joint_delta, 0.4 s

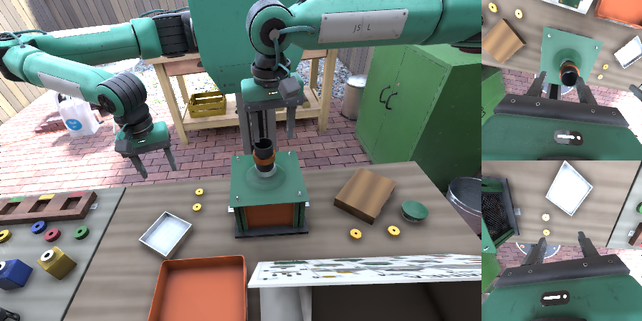R joints 103 60 -107 125 -88 81 -130, 465 -268 999, 0 0 -100, 25 -97 0, 65. L joints 97 24 -86 110 99 -94 89, 485 27 1089, 0 0 -100, 4 -100 0, 61. Torso joints 658. Base. Camera 912 -6 1392, -75 -8 -65, 0 99 -12

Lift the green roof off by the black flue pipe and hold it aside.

R500500500500500500501500 L500470496497504508505500 B500500500
